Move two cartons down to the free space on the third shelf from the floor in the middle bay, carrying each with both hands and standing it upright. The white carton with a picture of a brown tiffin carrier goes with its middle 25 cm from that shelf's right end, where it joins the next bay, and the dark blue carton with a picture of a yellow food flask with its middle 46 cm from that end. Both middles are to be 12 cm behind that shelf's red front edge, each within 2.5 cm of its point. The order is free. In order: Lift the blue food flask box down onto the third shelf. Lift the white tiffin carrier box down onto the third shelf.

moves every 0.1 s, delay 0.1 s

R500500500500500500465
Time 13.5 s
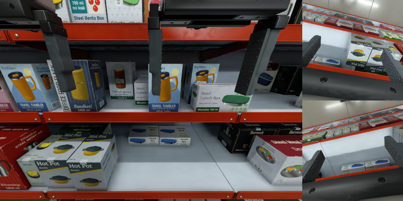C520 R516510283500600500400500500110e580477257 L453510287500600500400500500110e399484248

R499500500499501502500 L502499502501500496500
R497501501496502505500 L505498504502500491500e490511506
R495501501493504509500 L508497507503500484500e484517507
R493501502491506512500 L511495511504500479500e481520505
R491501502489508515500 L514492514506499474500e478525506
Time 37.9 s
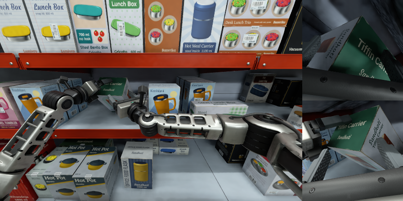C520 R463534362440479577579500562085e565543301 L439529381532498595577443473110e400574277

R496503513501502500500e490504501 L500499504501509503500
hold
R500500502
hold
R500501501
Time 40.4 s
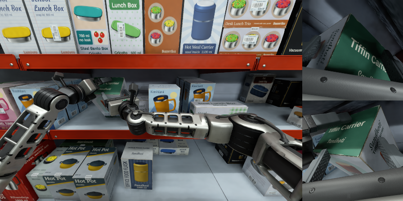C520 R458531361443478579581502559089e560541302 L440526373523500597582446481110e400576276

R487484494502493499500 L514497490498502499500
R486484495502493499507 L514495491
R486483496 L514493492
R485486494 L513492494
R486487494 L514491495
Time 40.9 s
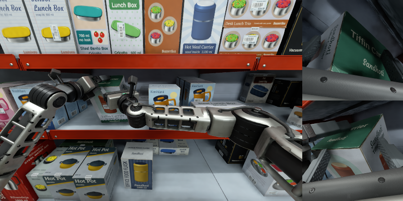C520 R457525361442479579581501559088e560536301 L439523371520503598582446485110e400575277

R487491493 L515493496
R487494493 L514496496
hold
hold
R489494486 L516495489
R491491477 L519492480500505500500
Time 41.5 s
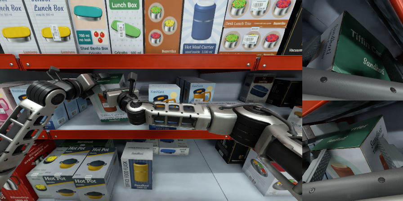C520 R457523361442479579581501559088e560535301 L439522370520503598582445485110e400574277

R494488467501493500500 L522489471499506501500e498498500
R497488461e512486497 L525489465498507501500e499494502
R502489456500492499500e516486496 L529491461495507501500e499490505
R506491454e518489496 L533493458492507501500e501485510
R509494454 L536495459491507502500e505482514
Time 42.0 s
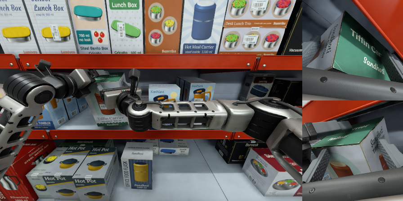C520 R463519344442480579581501559088e568529299 L445518355520511597583445489110e399570279

R510496458 L537497462490507502500e510481518
R509497464501492499500 L536499468491506501500
R507497470 L534499474494506500500
R503497478501491500500 L529499481496506500500
R497498486 L524499488
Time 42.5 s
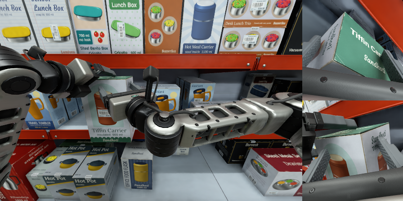C520 R474518327442481579580500560089e578527297 L456518340519527594584446498110e403560287

R492498492 L519499493499507499500
hold
L514498495
hold
R489499496 L515499495
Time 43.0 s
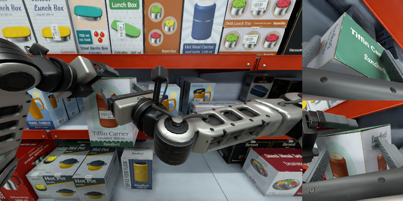C520 R476518325441480578580501560089e579527296 L458518338520529593584446499110e404559288

R493501493502492501500 L519502494
R498505491503491502500 L524505492
R504509489504490503500 L530509490
R509514488505490503500 L535514489
R514521489505488503500 L539521490
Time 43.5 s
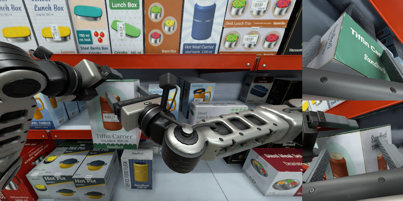C520 R482522323440476577579501562089e587534294 L464521336520529594584446499110e408561289

R517526490505486503500 L541527492
R521531493503484502500 L545532494e522521502
R524533494502484501500 L548533496500505499500e525522504
R527531496502486500500 L552531496e529519505
R529527496501489500500 L554528496501506498500
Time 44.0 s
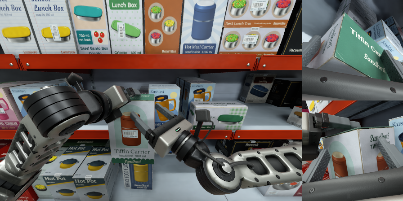C520 R499538321433469567571501571088e610550276 L480537335519530594585447500110e418570291

R532522497e531506458 L558523496501507498500
R534519497500494499500 L560519495
R533516497500497499500 L561516493501507499500
R531514497500499499500 L559514492
R526514497501500500500 L555515493501507498500
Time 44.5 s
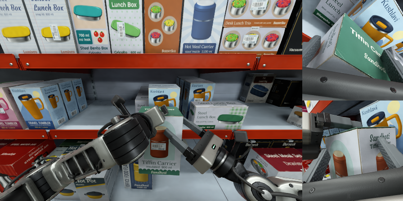C520 R523549321434470569572501570088e624550252 L504549335519529594585447499110e437573294

R522516498501501500500 L550516493
R515519498501501500500 L544520493
R510522498501501500500 L538522492
R505525497500500500500 L533526492
R502529497500499500500 L529530491
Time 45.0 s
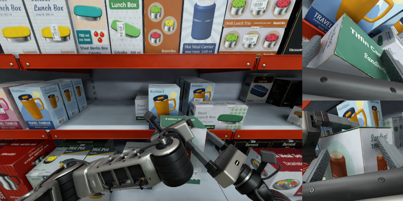C520 R539561321444469577581500559088e627550243 L522560334520528594585447498110e447577292

R498534495 L525534490
R496537494500494500500e495511512 L522537489501506498500
R495539494499492499500 L520540489
R493540495499491499500 L519541490
R492540498500491499500 L517541493
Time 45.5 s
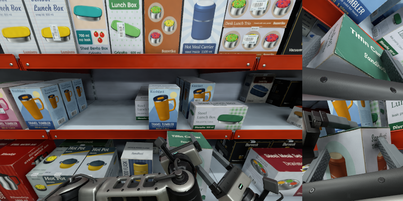C520 R545582319446472579583500556088e625556246 L528581332521527594585447496110e447586286

R491537502500490500500 L516539498
R489533509 L514534504500505498500
R488528515500492500500 L513529510
R487522523 L513523517
R487518529e482514528 L513519523500504498500
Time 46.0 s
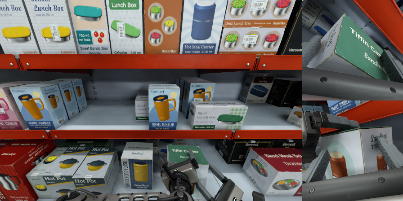C520 R547602323442474577580500560088e620566254 L530601337521526594585447496110e446591282

R486514532502494501500 L512515526
R486512533 L512513526501504498500
R486511531502495502500 L512512524502504498500
R486509528502495502500 L512510521502504498500
R485506522 L512507516502504498500
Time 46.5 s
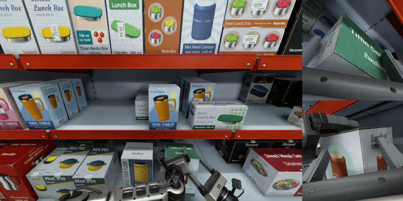C520 R547612340442472576579501561088e610573264 L529611354520523595584447495110e449589283

R486504516502495501500 L512505510
R486505509 L513505503501504499500
R487506504 L513507498
R487506501 L514507495
R487504500 L513505494
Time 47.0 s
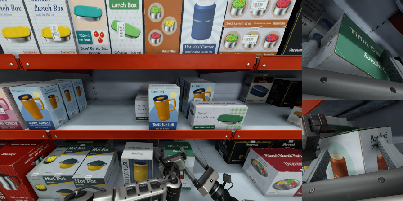C520 R547617346442471576580500561087e605577268 L529616360520521596585447494110e452590283

R486505500501494501500 L512507495
R486506500 L512509496
R485506500
L512509496
hold
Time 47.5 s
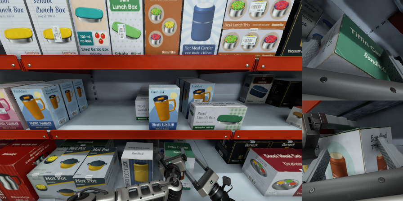C520 R547619347442468575580498560088e603580269 L529617360519519596585448493110e453590283

L512509497
R486504500 L511509497
R489503498 L509507495
R493502495 L506505493
R499500495 L501501495
R505498497 L495497497
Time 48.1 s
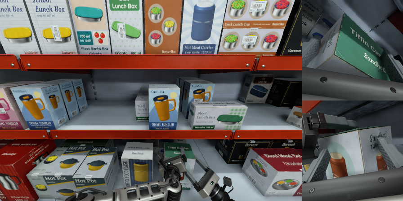C520 R547619345441469574578499562086e605578268 L529617358521520596585448492110e450591283

R508497496 L491493497
R509496491 L490491493
R509496480 L493492482
R509495470 L495493472
R509494461 L497493462
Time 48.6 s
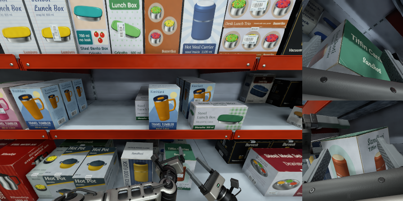C520 R551617338438470573576500564085e611575262 L525613352524521595584446491110e442592281

R509492458e519486480 L498491456e490508492
R509492458e517486481 L498491455e493508491
R508493462 L497491459e495508491
R506495470 L498493467
R504496481 L499495478
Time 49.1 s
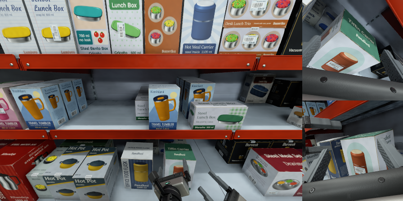C520 R556613317439470573577500564085e620568252 L524609329524521595583446491110e438596277

R502498491 L500498489
hold
R500500500
hold
R499500500
hold
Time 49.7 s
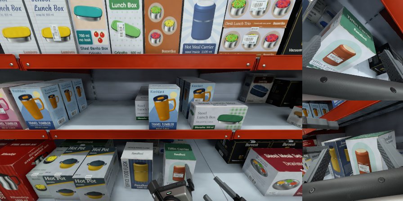C520 R557612313438470573576500565085e620567251 L524608325524521595584446491110e438597276

hold
hold
hold
hold
hold
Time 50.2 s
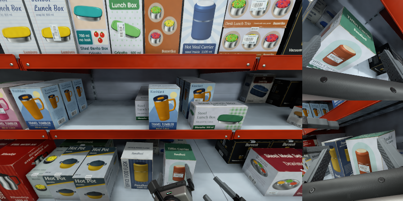C520 R556612313438470573576500565085e620567251 L524608325524521595584446491110e438597276

hold
hold
hold
hold
hold
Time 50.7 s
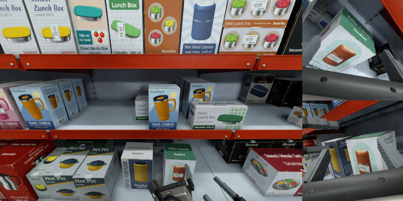C520 R556612313438470573576500565085e620567251 L524608325524521595584446491110e438597276

done
